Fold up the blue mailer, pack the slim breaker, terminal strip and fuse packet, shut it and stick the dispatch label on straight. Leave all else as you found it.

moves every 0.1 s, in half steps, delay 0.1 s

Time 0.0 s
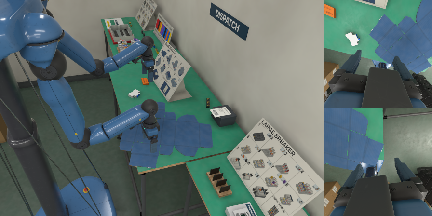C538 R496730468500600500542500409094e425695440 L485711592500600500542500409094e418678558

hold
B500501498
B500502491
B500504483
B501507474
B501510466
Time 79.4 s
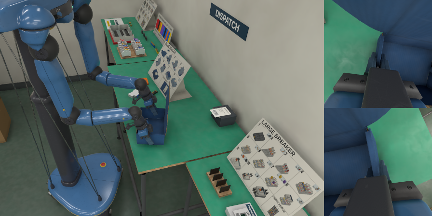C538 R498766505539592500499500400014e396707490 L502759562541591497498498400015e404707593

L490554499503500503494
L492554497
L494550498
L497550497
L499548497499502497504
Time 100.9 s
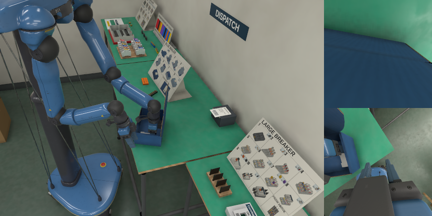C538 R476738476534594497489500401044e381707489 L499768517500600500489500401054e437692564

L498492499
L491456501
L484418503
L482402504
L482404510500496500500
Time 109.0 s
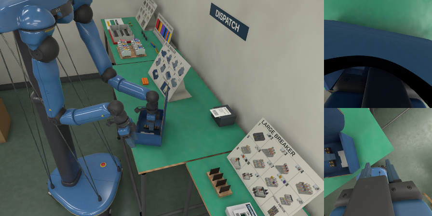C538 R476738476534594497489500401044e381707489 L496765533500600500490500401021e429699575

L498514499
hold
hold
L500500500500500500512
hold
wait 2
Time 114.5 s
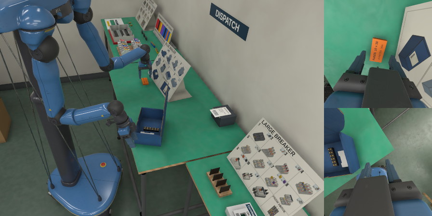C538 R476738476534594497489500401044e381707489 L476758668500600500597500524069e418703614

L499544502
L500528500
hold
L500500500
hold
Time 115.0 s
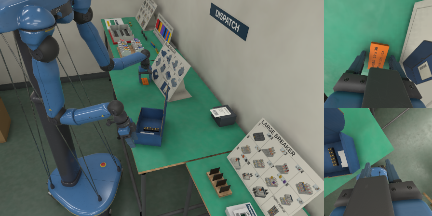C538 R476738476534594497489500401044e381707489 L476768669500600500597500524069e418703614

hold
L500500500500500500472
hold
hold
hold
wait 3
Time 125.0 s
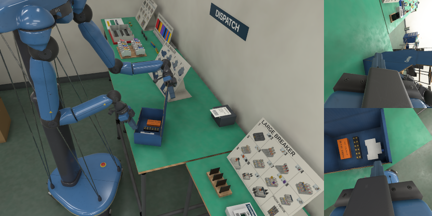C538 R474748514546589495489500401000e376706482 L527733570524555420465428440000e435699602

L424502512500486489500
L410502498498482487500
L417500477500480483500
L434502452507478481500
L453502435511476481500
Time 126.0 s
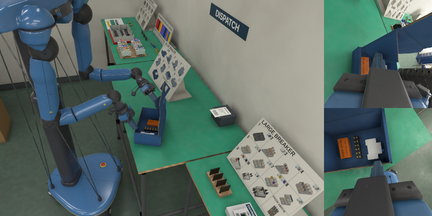C538 R474748514546589495489500401000e376706482 L506732551563552443471448420000e390707596

L547504463513490492500
L538504477509494493500
R499506497
R500478489506498502500 L479500518494506506500
R502448475510496501500 L444496546483514513500
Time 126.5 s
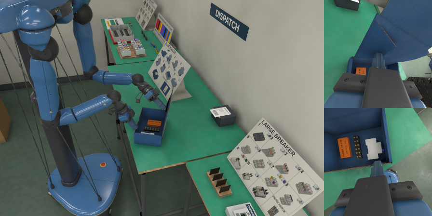C538 R474748515546589495490500401000e376706482 L514733543571553454474459413000e397707595

R518446453518494498500 L442498569478518515500
R536466434524492498500 L451502578478520515500
R548478424527490497500 L443502565
R552480423527488497500 L429506541502504505500
R555482428529488497500 L428518511526496511500
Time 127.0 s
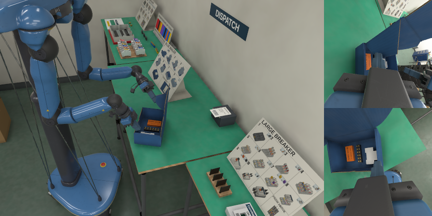C538 R481738501546587515496518402000e376707487 L500732560558551436469442425000e386707595

R559482434531488496500 L436528488545490516500
R567484441535486495500 L445532476555490517500
R575486450538484494500 L452530475557488518500
R580490458540484495500 L457530477557488520500
R583492468542484496500 L462530480553488518500
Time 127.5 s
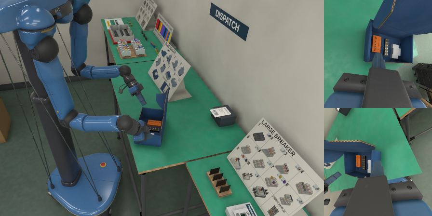C538 R498733483545575548511549413000e399706483 L482739557552579468481473405000e378705602

R579492487537486496500 L477530486537490511500
R569496509531488496500 L492532493520496505500
R544502532518494498500 L501532498
R520504547 L504528501
R507504541 L501516503
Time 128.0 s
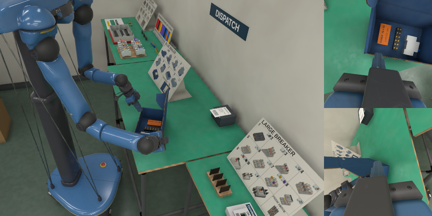C538 R518732482540555574522572435000e422699472 L478748553545589496489501401000e387706603

R503504522 L499512504
R504504508
hold
hold
hold
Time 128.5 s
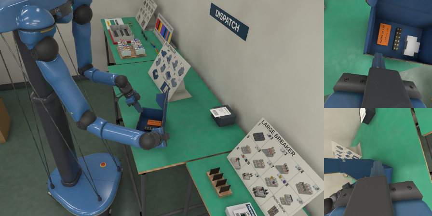C538 R519733488540555573522572434000e421700474 L478749553546588495489500401000e387706603

hold
hold
R459500503500508494500
R418500505500516489500
R410500521499520485500
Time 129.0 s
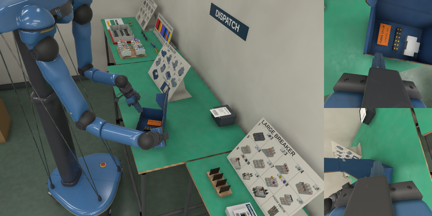C538 R516733488543554572522572434000e416702476 L478749553546589495489500401000e387706603

R424500541496522482500
R446502564491522484500
R468502578484524486500
R496498579481524487500
R519496574481520487500
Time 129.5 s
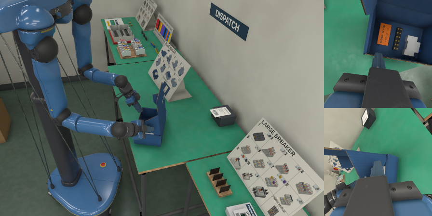C538 R498733500565551556516563424000e383707489 L478749553546589495489500401000e387706603

R535496563481516489500
R548498551480514491500
R554500538482512492500
R552502527483510494500
R542502515489508496500
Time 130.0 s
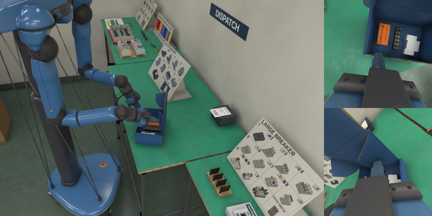C538 R507732515577553535509546412000e382707487 L478749553546588495489500401000e387706603

hold
R475500487508494503500
R436498471519486507500
R433500455522484510500
R451502447522484510500
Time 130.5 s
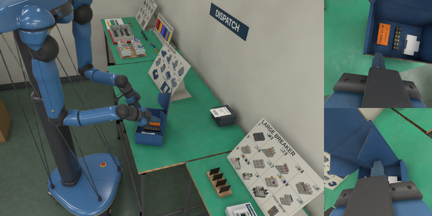C538 R505732514577553537509548413000e380707487 L478749553546588495489500401000e387706603

R472500458517486506500
R489500477509492503500
R497502490
hold
hold
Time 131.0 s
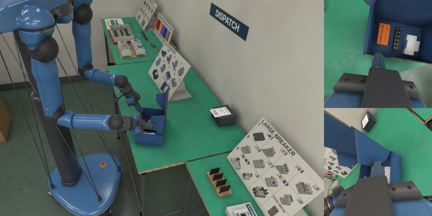C538 R497732504570551551515559421000e378707490 L478749553546588495489500401000e387706603

hold
R501472479485492495540 L499510504501500503538
R504442459468482489540
R513432464454476486540
R522434480445470483540
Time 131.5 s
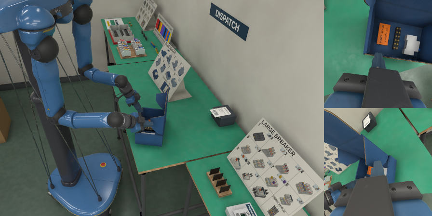C538 R497724499568555548525544414000e380707490 L478749553546588495489500401007e387706603

R527432488439468481540
R530430487439468481540
R529430485441466481527 L501510498
R527430484439466481500
R528430487439468481500
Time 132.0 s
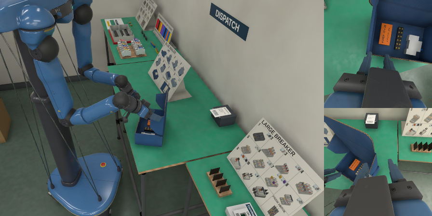C538 R504705495567566534556486418057e395707486 L478749554546589496489501401037e387706603

R529430489439468481500 L501510498499500504500
R532432492439468481500
R535436502441468481500
R544450530443468482500
R552464558445470483500
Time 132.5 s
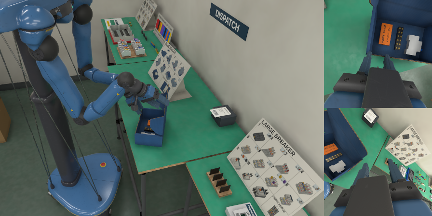C538 R511687493572568517567440456057e413704486 L478749554546589496490501401037e387706603

R553478578450474485500
R551492584460478486500
R541512571474486491500
R523528550485492495500
R489526526
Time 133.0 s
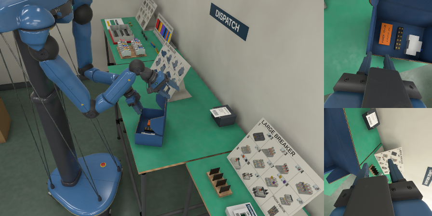C538 R525684514578562506562422503057e422700496 L478749554546589496490500401037e387706603

R459516509499498497500
R444512504
R444516502
R461518501
R477520500501500504500
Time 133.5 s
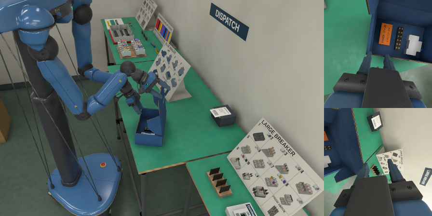C538 R513687518579561506560420505056e411704495 L478749554546589496490500401037e387706603

R477528500500500506500
R470540500499502510500
R466546499499502515500
R468548500498500518500
R472558501499498521500
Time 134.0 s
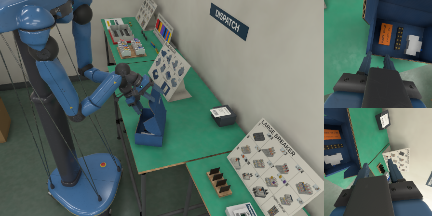C538 R504694518574567505567426505055e404706494 L478749554546589496490500401038e387706603

R481568500498500523500
R490574499498500523500
R496582499498498525500
R499568497499500521500
R497556497498500518500
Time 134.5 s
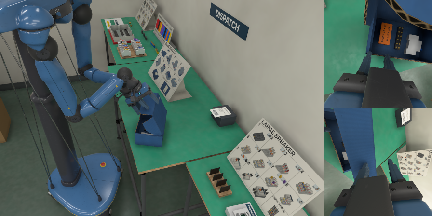C538 R498710519558581505581442506057e401706493 L478749554546589496490500401038e387706603

R497534497
R499516497
R501508496
hold
R504510495499500502489
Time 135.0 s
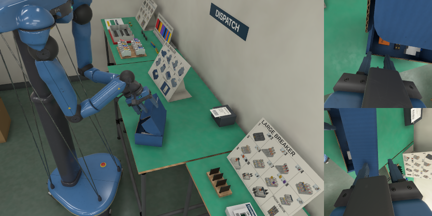C538 R497715519553585504584447507057e401706493 L478749554546589495490500401038e387706603

R492530493501500504500
R479552488500500506500
R473564486500500506500
R473562486 L498504499
R475552493501500498500 L485484507
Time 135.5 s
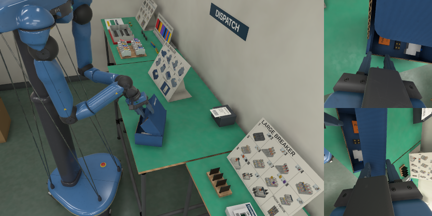C538 R492723518550587504586450507046e396707491 L478749554546589495490500401038e387706603

R477546498501500492500 L474462520501498504500
R480542502502500484500 L488464547501498504500
R482540502501500479500 L512478570501500504500
R487540502500500477500 L524486578500500506500
R489538500502500477500 L527488575500500506500
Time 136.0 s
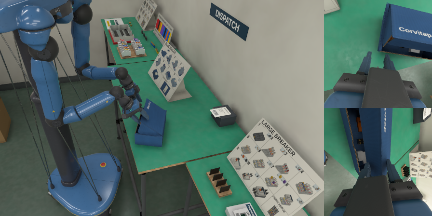C538 R485736517561579505579439506047e380707485 L476742566542591496490500400038e382706604

R489532502500500494500 L518494546
R489522500500500513500
R496510501 L502500501
R500504500
R500502500499500502500
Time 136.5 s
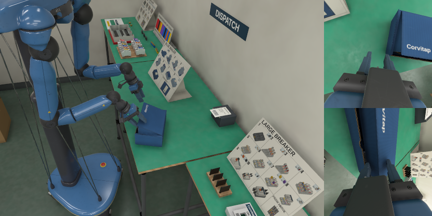C538 R483742518562578505578438506047e374706482 L479741574540591496490500400038e381706600

hold
hold
R494510500498500516505 L524484534509512493500
R485518501498500531500 L548468570515524486500
R485518501496500537500 L556462581519528483500
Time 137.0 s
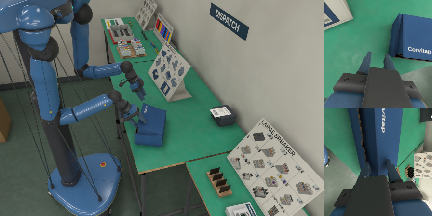C538 R482742518557582505581442506047e376706483 L481739577542591497486503401038e381706600

R487518502496500537500 L556464581520528484500
R489516500498498537500 L557462579520528484500
R490516499498500537500 L555462579519528483500
R492516499496500535500 L555460579519528481500
R496516501498500531500 L555460579521528482500
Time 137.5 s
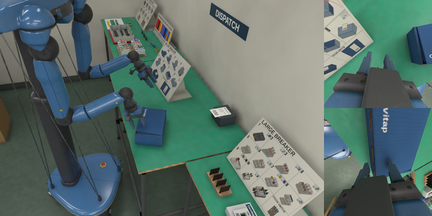C538 R478747518523597502597477507053e390707489 L498728601557582499460526412038e389707595

R497514501500500519500 L553462578520528484500
R500512500 L553462578519528483500
R500508500 L553462578519528483500
R498502499 L553460578520528484500
R498484499 L553460578520528484500
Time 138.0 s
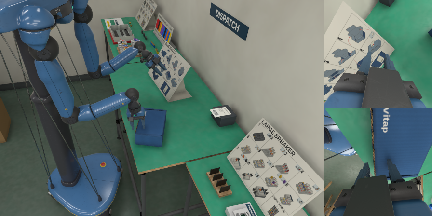C538 R478750518512599501599488508053e397707491 L513717623569573496445548432038e403707597

R498462499 L554462576519528483500
R499450502 L550464570518526485500
R497452501 L540468561515522486500
R497472501 L526478541510514491500
R498490499 L514488522506508494500
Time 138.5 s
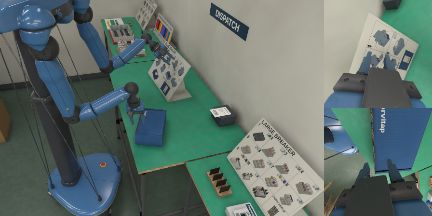C538 R477740518512599501599488508052e398706492 L526707642576564489439565455038e419704609

L506494506
R501500498
hold
hold
hold
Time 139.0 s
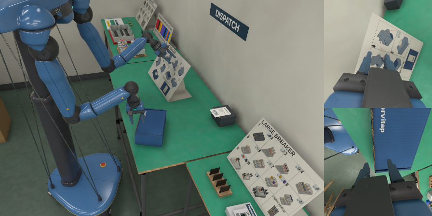C538 R477739518512599501599488508052e399706492 L527706644577563489439567458038e421703611

hold
L498500499
R497498501
L498498499
R500500500
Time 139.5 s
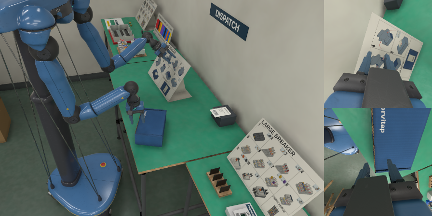C538 R477739518512599501599488508052e398706492 L527706644577563489439567458038e421703611

hold
hold
B502496496
B508486484
B516472470
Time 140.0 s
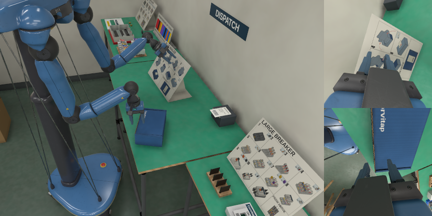C538 R477739516512599501599488507052e398706491 L528706642577563488439567458038e421703610

B521463462
B521462461
B517470468
B509483482
B504493492
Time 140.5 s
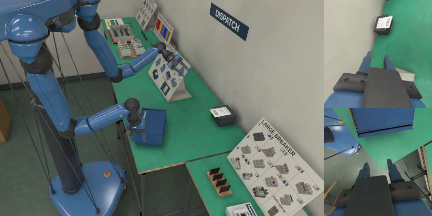C538 R482740483512599500599488494052e399706470 L548706601574563479434567467038e437703585

B508489486
B517478472
B524468463
B525465461
B522470468
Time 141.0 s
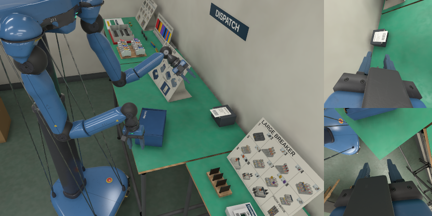C538 R481739464512599497598487485052e399706457 L558707576572562470431567472038e446703569

B513483481
hold
hold
hold
hold
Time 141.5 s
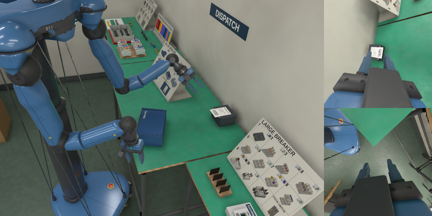C538 R481739450512599498597487480052e399706446 L563706558571563468430567476038e453703554

hold
hold
hold
hold
hold
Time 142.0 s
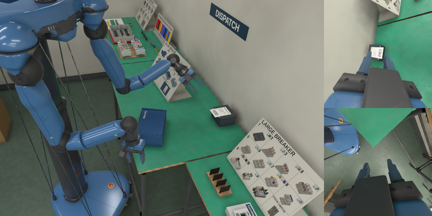C538 R482740449512599498597488480052e399706447 L565706556571563468430567477038e453703555

hold
L532538507 B500500500
L561574502
L570586501
L568584507
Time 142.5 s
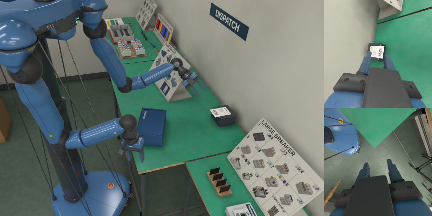C538 R482739450512599498597488480052e399706446 L572717559571563468430567477038e456702555

L561582515
L550580522498498499500
L526570524
L505556523
L497536516
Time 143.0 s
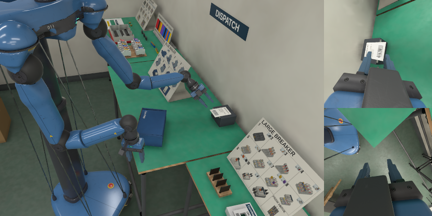C538 R482739450512599498597488480052e399706446 L585736562571562467430567476038e467697558

L497518508
L499506504
hold
hold
hold
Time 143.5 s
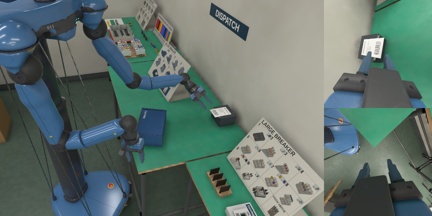C538 R482739450512599498597488480052e399706446 L584742565571562468430567476038e467696559

hold
L501498498
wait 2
L500500500
hold
L503502499
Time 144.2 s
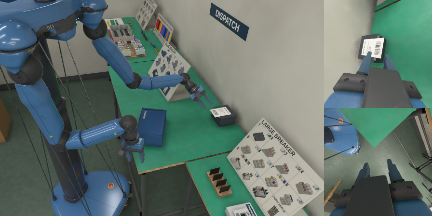C538 R482739450512599498597488480052e399706446 L584742565571563468430567476038e467696559

L513512492
L524524485502502501500
L526526486
L523524489
L520520492
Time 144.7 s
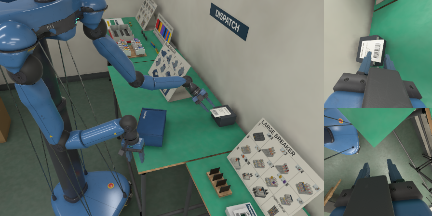C538 R482739450512599498597488480052e399706446 L589746562571563467429567477038e472694559

L515516493
L508510496
L503502499
hold
hold
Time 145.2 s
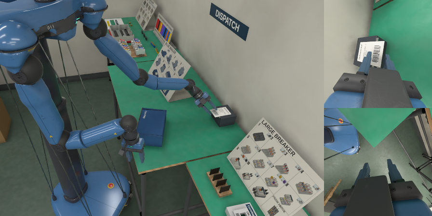C538 R482739450512599498597488480052e399706446 L592750561571563468430567477038e477691560

L500500500500500500462
hold
hold
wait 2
L500498500
hold
